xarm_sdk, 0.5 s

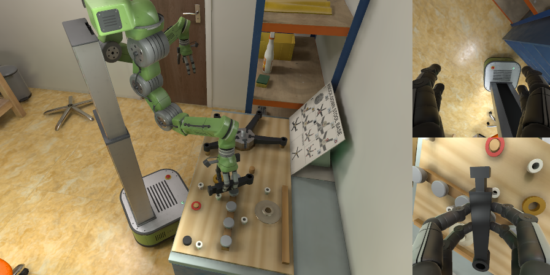R 191 -578 119, -10 -23 -97, 17 95 -25, 25, tips 19 -19 145, 18 21 146, -18 20 146, -18 -19 145. L 427 274 164, 0 0 -100, 0 -100 0, 126, tips 18 74 147, 18 -74 147, -18 -74 147, -18 74 147. Base. Camera -169 -1098 991, 33 64 -70, 88 -48 -2
right.set_servo_cartesian([190.7, -578.1, 119.4, -165.6, -3.1, 168.8])
right.set_gripper_position(166)
right.move_thumb(18.5, -19.5, 144.7)
right.move_index(18.4, 21.2, 146.2)
right.move_middle(-18.4, 19.9, 145.5)
right.move_ring(-18.4, -19.0, 144.9)
left.set_servo_cartesian([426.9, 274.4, 163.7, -179.9, 0.1, 0.0])
left.set_gripper_position(850)
left.move_thumb(18.4, 74.0, 146.6)
left.move_index(18.4, -74.0, 146.6)
left.move_middle(-18.4, -74.0, 146.6)
left.move_ring(-18.4, 74.1, 146.5)
base.move(0.0, 0.0, 0.0)

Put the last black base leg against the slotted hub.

right.set_servo_cartesian([292.9, -504.3, 119.6, -166.4, -1.3, 122.5])
right.set_gripper_position(68)
right.move_thumb(18.0, 8.6, 129.9)
right.move_index(18.4, -22.5, 119.7)
right.move_middle(-18.4, -20.5, 121.1)
right.move_ring(-18.4, 20.3, 121.5)
left.set_servo_cartesian([427.0, 274.6, 163.6, -180.0, 0.1, 0.0])
left.move_index(18.4, -74.1, 146.5)
left.move_middle(-18.4, -74.1, 146.5)
